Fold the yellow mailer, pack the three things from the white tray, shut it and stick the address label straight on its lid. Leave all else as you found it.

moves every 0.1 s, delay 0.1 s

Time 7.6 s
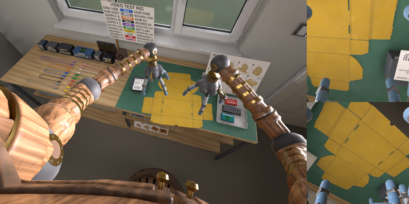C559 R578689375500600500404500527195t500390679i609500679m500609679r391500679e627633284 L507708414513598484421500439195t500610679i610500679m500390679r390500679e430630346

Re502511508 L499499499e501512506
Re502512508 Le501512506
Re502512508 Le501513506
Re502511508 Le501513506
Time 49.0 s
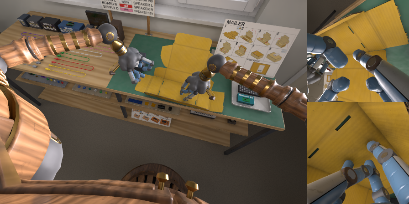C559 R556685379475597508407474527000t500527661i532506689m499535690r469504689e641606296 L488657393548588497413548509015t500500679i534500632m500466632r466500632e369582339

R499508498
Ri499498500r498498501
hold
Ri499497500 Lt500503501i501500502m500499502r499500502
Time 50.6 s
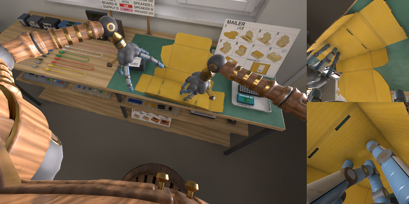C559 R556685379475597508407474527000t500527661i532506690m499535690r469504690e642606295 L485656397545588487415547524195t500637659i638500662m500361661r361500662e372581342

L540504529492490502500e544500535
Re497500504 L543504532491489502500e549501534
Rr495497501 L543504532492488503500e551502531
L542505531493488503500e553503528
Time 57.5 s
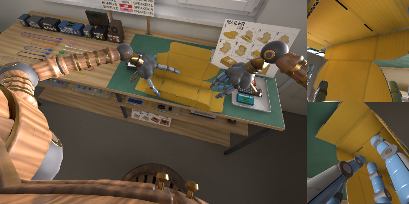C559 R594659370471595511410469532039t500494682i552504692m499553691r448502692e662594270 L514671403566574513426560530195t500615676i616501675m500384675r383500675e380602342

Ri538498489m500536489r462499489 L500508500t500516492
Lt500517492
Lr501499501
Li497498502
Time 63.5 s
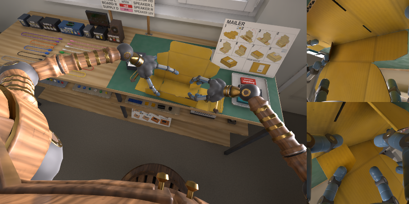C559 R565676383435557550455418535080t500450679i551502679m500549679r452500679e641639248 L514671404565575513425559530195t500611677i618500675m500389678r387500677e380601342

R501500499500499499500r497501501
R506499495499495498500
R514498490498490497500i500498500r497501501
R528495486497485495500
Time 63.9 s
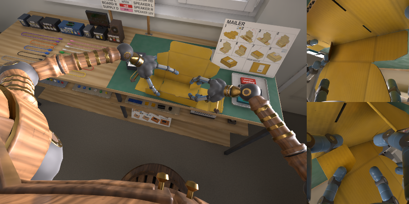C559 R566676382434558548453419534080t500450679i551500679m500549679r450501679e642638248 L514671404565575513425559530195t500611677i618500675m500389678r387500677e380601342

R540492483496482494500i500498500r498500500
R545491482492489497500r500499500
R543492483487498500500i499501500r501499499e518476502
R536493485484507503500e515480497
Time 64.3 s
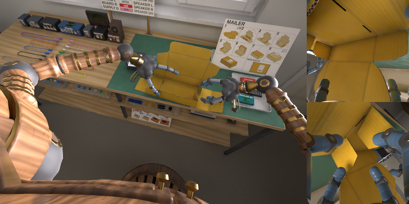C559 R581674374431565530442424530080t500450679i551499679m500549679r448501679e650628251 L514671404565575513425559530195t500611677i617500675m500389678r387500677e380601342

R530495488482514505500r502499500e510487493
R527496488482516506500e508491491
R527496488482516506500e508491491
R527497489482517505500e508490491
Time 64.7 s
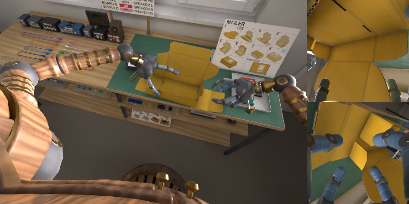C559 R595672368430567525455432557080t500450679i550500679m500549679r450500679e656622247 L514671404565575513425559530195t500611677i617500675m500389678r387500677e380601342

R524499490483516504500e507490493
R517507493487512500500e506491498
R507517497490507496500
R499523500494503493500
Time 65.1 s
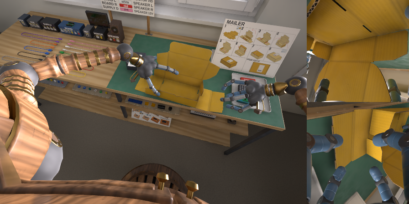C559 R606672364433570524474447581080t500450679i550500679m500549679r451500679e659617243 L514671404565575513425559530195t500611677i617500675m500389678r387500677e380601342

R495523501496501492500
R496513500498500495500
R498504500
hold
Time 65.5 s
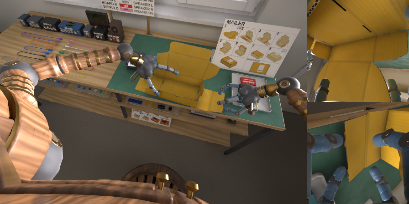C559 R605681364440577521472455585080t500450679i550500679m500549679r451500679e659617246 L514671404565575513425559530195t500611677i617500675m500389678r387500677e380601342

hold
R496500502500500499500
R492501503
R492497503501499502500
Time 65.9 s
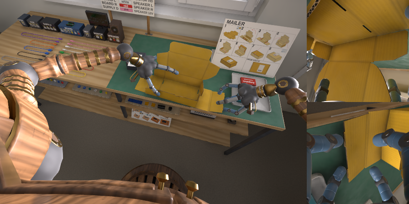C559 R604682365441578521472456585080t500450679i550500679m500549679r450500679e659617247 L514671404565575513425559530195t500611677i617500675m500389678r387500677e380601342

R494491502502499505500e498502501
R495485501503500509500e497506497
R494481501504500512500e494512494
R490485503503500509500
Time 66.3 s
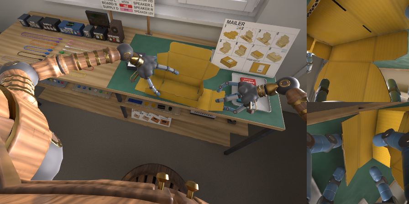C559 R601677366433571523476450583080t500450679i550500679m500549679r450499679e658618246 L514671404565575513425559530195t500611677i617500675m500389678r387500677e380601342

R486492505502500505500
R480507506501500503500
R477517507501500502500r500501499
R479507507501500502500e493508509
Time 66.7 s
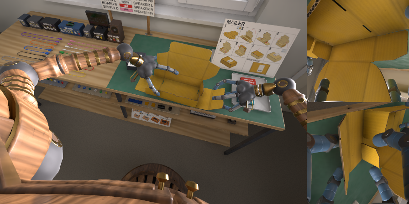C559 R594676368428565525480446582080t500450679i550500679m500549679r450499679e655623247 L514671404565575513425559530195t500611677i617500675m500389678r387500677e380601342

R483490505501501502500e499500507
R484479505t500501501e502494507
R481474505500500501500r501502500e502493511
R478473506e501494512
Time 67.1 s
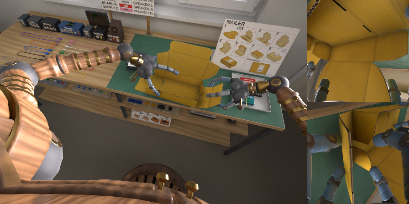C559 R587672371427563526481445582080t500450679i550500679m500549679r450499678e654623249 L514672404565575513425559530195t500611677i617500675m500389678r387500677e380601342

R477476507501500502500e500496512
R477480508e499496513
R476483508t500500499e498497515
R476489507e497498515
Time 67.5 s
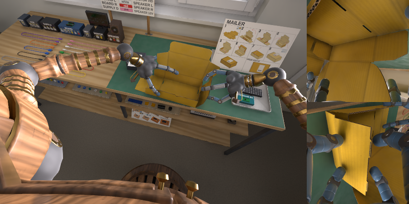C559 R577662374426562526482445581079t500451680i550500679m500549679r449500679e655621254 L514672404565575513425559530195t500611677i617500675m500389678r387500677e380601342

R478493506r502501500
R488497504
R496499501r502501500
Rr502501500
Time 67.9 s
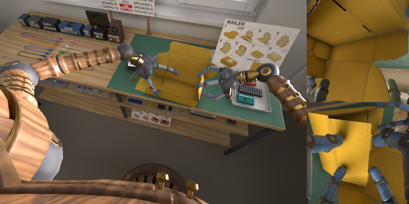C559 R570659377426562526482445581079t500451679i550500679m500549679r450500679e654620259 L514671404565575513425559530195t500611677i617500675m500389678r387500677e380601342

hold
hold
hold
R516501494r501500500
R533504489e505500483
